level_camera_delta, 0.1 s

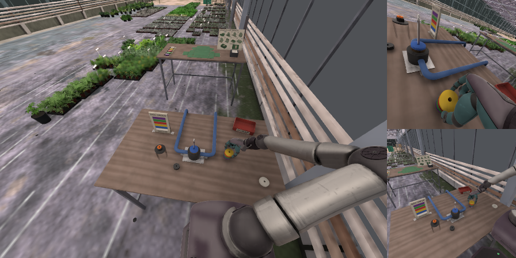R 231 719 438, -23 96 -14, -51 0 86, 35, tips 15 13 124, 15 80 125, 7 45 63, -10 42 56, -22 42 51. Base. Camera 778, 0 75 66, 100 0 0

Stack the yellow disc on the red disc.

R499498500500501500511t500493500i500509500m500499506r500497503l501497503 B500500500
